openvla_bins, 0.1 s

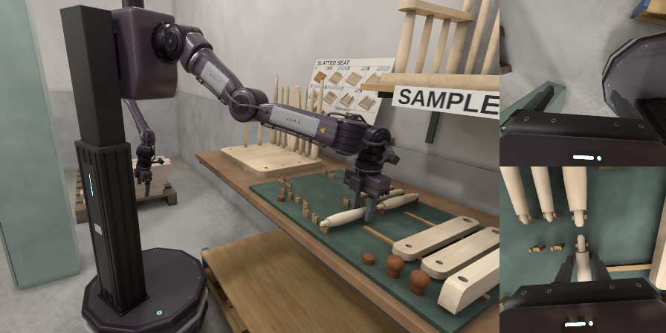R 308 128 768, 1 94 35, 49 30 -82, 36. L -552 112 1444, -22 87 43, 57 48 -67, 110. Base. Camera 1162, 3 -95 -32

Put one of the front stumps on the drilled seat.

128 128 128 128 128 127 0 128 128 128 128 128 128 255 128 128 128
